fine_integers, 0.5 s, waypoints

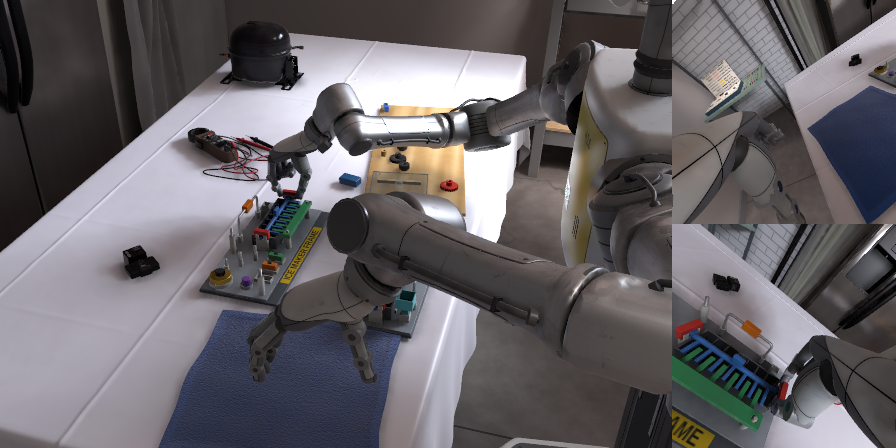R 643 -359 56, 1 -2 -100, 99 -14 1, 13, tips 15 30 134, 17 70 134, 7 48 68, -12 47 60. L 453 359 257, 0 0 -100, -100 0 0, 104, tips 9 10 133, 25 -112 135, 6 -113 135, -11 -113 131. Base. Camera 327 1006 875, 13 -83 -54, -99 -15 -1
64286,-35883,5639,23613,20476,-72,1317,1511,2952,13399,1714,6954,13435,672,4824,6778,-1153,4689,6015,45298,35901,25665,22193,-22225,21,10370,877,992,13309,2489,-11245,13485,649,-11258,13531,-1137,-11312,13133,0,0,0

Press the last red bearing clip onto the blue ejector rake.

64296,-35980,5806,23744,20596,-188,0,1615,4875,12893,1910,5285,12951,673,4808,6756,-1156,4696,6017,45365,35860,25641,22188,-22222,9,10370,877,991,13309,2492,-11245,13485,649,-11258,13531,-1138,-11312,13133,-8,-9,-3
